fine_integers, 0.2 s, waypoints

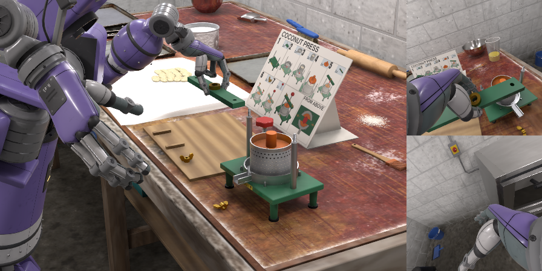R 303 -457 1325, 72 32 -61, 12 -93 -34, 96, tips 15 -12 123, 21 106 124, 4 106 125, -13 107 122. L 390 410 1083, 14 -24 -96, -86 -52 0, 30, tips 15 -24 124, 24 -69 125, 7 -69 125, -10 -42 56. Base. Camera 420 -1265 1678, -3 92 -40, 100 3 -3
30259,-45736,132454,-25356,347,-11291,9600,1494,-1203,12306,2111,10564,12424,395,10633,12533,-1255,10668,12163,38966,40971,108258,25955,-14638,3632,2950,1470,-2421,12409,2401,-6854,12525,665,-6888,12496,-988,-4241,5556,0,0,0

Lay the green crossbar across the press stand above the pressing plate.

30205,-45819,132391,-25353,357,-11275,9600,1492,-1200,12307,2112,10562,12425,393,10631,12533,-1256,10666,12164,38909,40898,108504,25900,-14761,3616,1495,2171,-6521,10609,2137,-4753,11803,539,-4791,11584,-986,-4244,5548,933,-3962,-3
